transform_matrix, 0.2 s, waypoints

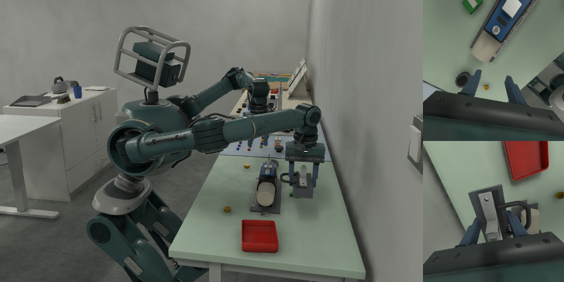R 566 -167 138, 0 0 -100, -100 -4 0, 55. L 395 133 158, 0 0 -100, -91 -42 0, 53. Base. Camera 537 -1246 598, -22 93 -30, 97 23 0
right matrix: 0.037 -0.999 0.003 0.566 -0.999 -0.037 -0.003 -0.167 0.003 -0.003 -1.000 0.138; gripper: 0.055
left matrix: 0.422 -0.907 0.003 0.395 -0.907 -0.422 0.005 0.133 -0.003 -0.004 -1.000 0.158; gripper: 0.053
base: 0.000 0.000 0.000

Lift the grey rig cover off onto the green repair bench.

right matrix: 0.037 -0.999 0.007 0.611 -0.999 -0.037 -0.004 -0.235 0.004 -0.007 -1.000 0.081; gripper: 0.051
left matrix: 0.150 -0.989 0.003 0.433 -0.989 -0.150 0.006 0.047 -0.006 -0.004 -1.000 0.190
